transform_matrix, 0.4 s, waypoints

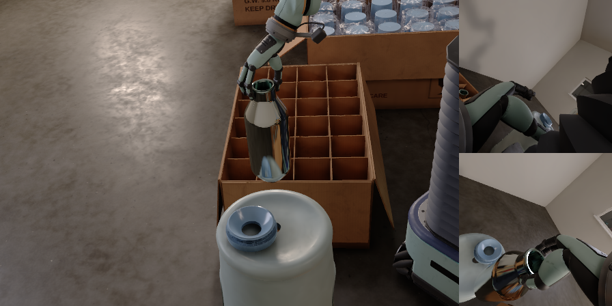R 519 -342 718, -1 -1 -100, 96 -28 0, 42, tips 14 13 105, 18 68 105, 3 67 105. L 245 112 610, 28 -96 6, -96 -29 -4, 81, tips 13 10 103, 18 -89 104, 3 -89 105. Camera 1131 423 1316, -44 -66 -61, -78 62 -11
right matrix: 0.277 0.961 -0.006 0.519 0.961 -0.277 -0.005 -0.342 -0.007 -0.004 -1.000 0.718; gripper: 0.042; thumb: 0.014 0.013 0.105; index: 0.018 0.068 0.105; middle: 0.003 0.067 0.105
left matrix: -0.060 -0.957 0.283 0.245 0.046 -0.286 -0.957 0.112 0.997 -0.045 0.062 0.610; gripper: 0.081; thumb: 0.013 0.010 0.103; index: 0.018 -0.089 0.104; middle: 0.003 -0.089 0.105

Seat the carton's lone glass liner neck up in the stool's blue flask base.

right matrix: 0.276 0.961 0.001 0.590 0.961 -0.276 -0.001 -0.300 0.000 0.001 -1.000 0.725; gripper: 0.028; thumb: 0.016 0.044 0.095; index: 0.017 0.047 0.101; middle: 0.004 0.056 0.103
left matrix: -0.065 -0.957 0.281 0.245 0.049 -0.284 -0.957 0.114 0.997 -0.049 0.066 0.609
